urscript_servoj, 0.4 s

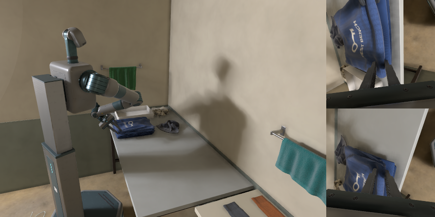R joints 64 -12 -128 109 -142 110 68, 390 46 65, 61 -25 -75, -70 29 -66, 27. L joints 37 58 -92 128 -5 -56 -15, 461 217 64, 61 -26 -75, -69 29 -66, 26. Torso joints 849. Base. Camera -540 -1327 900, 68 64 -36, 69 -73 2
servoj([1.1218, -0.2016, -2.2334, 1.9057, -2.4731, 1.9187, 1.1833]) # right
rq_move(201) # right
servoj([0.6504, 1.0158, -1.6093, 2.2415, -0.0791, -0.9706, -0.2588]) # left
rq_move(202) # left
set_torso([0.849])
set_base([0.000, 0.000, 0.0000])

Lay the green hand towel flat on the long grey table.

servoj([1.1071, -0.2285, -2.2220, 1.9223, -2.4558, 1.9636, 1.2047]) # right
servoj([0.6336, 1.0514, -1.6106, 2.2898, -0.0972, -0.9840, -0.2543]) # left
set_base([0.000, 0.000, -0.0002])
